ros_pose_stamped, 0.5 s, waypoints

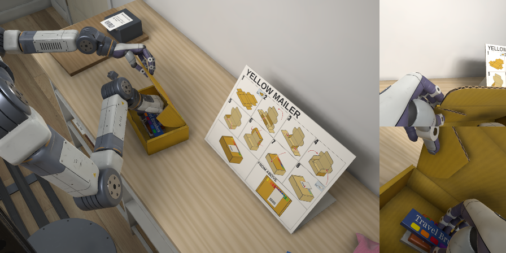R 491 -27 908, 0 0 -100, 99 -16 0, 26, tips 16 23 125, 21 65 125, 4 65 125, -13 64 122, -28 60 109. L 547 61 1029, 13 -76 -63, -98 -1 -19, 0, tips 1 -40 122, 21 -49 123, 5 -54 125, -14 -60 122, -27 -50 109. Base. Camera 72 -798 1907, 38 51 -77, 80 -60 0
right_pose: {position: {x: 0.4908, y: -0.0272, z: 0.9076}, orientation: {x: -0.762, y: -0.647, z: -0.001, w: 0.000}}
right_gripper: {position: 0.0263}
right_thumb: {thumb_x: 0.0155, thumb_y: 0.0234, thumb_z: 0.1246}
right_index: {index_x: 0.0212, index_y: 0.0649, index_z: 0.1255}
right_middle: {middle_x: 0.0042, middle_y: 0.0645, middle_z: 0.1249}
right_ring: {ring_x: -0.0127, ring_y: 0.0638, ring_z: 0.1217}
right_little: {little_x: -0.0276, little_y: 0.0605, little_z: 0.1092}
left_pose: {position: {x: 0.5473, y: 0.0605, z: 1.0288}, orientation: {x: 0.614, y: -0.662, z: 0.359, w: 0.235}}
left_gripper: {position: 0.0000}
left_thumb: {thumb_x: 0.0013, thumb_y: -0.0396, thumb_z: 0.1222}
left_index: {index_x: 0.0214, index_y: -0.0490, index_z: 0.1230}
left_middle: {middle_x: 0.0048, middle_y: -0.0538, middle_z: 0.1253}
left_ring: {ring_x: -0.0136, ring_y: -0.0596, ring_z: 0.1224}
left_little: {little_x: -0.0274, little_y: -0.0504, little_z: 0.1095}
base: {forward: 0.0000, left: 0.0000, turn_left: 0.000}

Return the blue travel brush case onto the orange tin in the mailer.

right_pose: {position: {x: 0.4908, y: -0.0273, z: 0.9068}, orientation: {x: -0.762, y: -0.647, z: 0.001, w: 0.001}}
right_gripper: {position: 0.0435}
right_thumb: {thumb_x: 0.0149, thumb_y: 0.0130, thumb_z: 0.1249}
right_index: {index_x: 0.0216, index_y: 0.0784, index_z: 0.1256}
right_middle: {middle_x: 0.0042, middle_y: 0.0770, middle_z: 0.1251}
right_ring: {ring_x: -0.0131, ring_y: 0.0773, ring_z: 0.1216}
right_little: {little_x: -0.0286, little_y: 0.0748, little_z: 0.1092}
left_pose: {position: {x: 0.5479, y: 0.0603, z: 1.0288}, orientation: {x: 0.614, y: -0.663, z: 0.359, w: 0.235}}
left_thumb: {thumb_x: 0.0183, thumb_y: -0.0756, thumb_z: 0.1042}
left_index: {index_x: 0.0200, index_y: -0.0361, index_z: 0.1169}
left_middle: {middle_x: 0.0047, middle_y: -0.0407, middle_z: 0.1182}
left_ring: {ring_x: -0.0136, ring_y: -0.0540, ring_z: 0.1204}
left_little: {little_x: -0.0273, little_y: -0.0508, little_z: 0.1095}
base: {forward: 0.0000, left: 0.0001, turn_left: 0.000}
